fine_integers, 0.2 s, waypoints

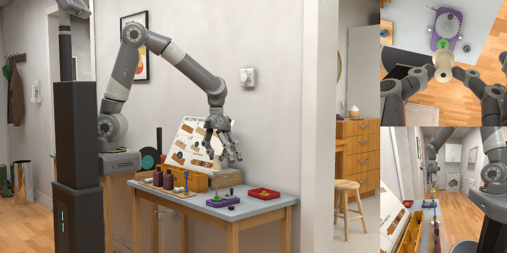R 403 -279 215, 1 0 -100, 17 -99 0, 24, tips 0 -25 175, 30 95 176, 0 22 177, -30 99 175. Camera -768 -1559 501, 62 78 -9, 78 -63 -1
40261,-27886,21502,31278,2605,80,2416,0,-2516,17523,3034,9469,17647,0,2230,17750,-3034,9907,17491

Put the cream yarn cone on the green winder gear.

40261,-27888,20702,31312,2654,35,1056,0,-1559,17240,3034,9418,17581,0,895,17251,-3034,9869,17511
